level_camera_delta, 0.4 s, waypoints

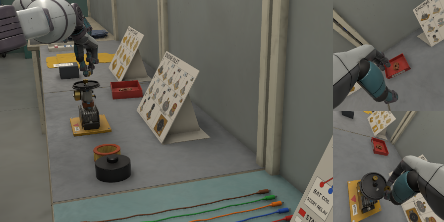R -318 384 1685, 0 100 0, 43 0 90, 3, tips 22 43 153, 24 76 154, 9 55 79. L -447 323 2131, -1 100 0, -96 -1 -26, 80, tips 21 -8 153, 34 -108 155, 9 -108 154. Base. Camera 628, -1 31 95, 100 3 0

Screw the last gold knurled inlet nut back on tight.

R488516515500497501497t501511497i502489497m500500500 L500500499500500500499t500500500i501500500m500500500 B500500500
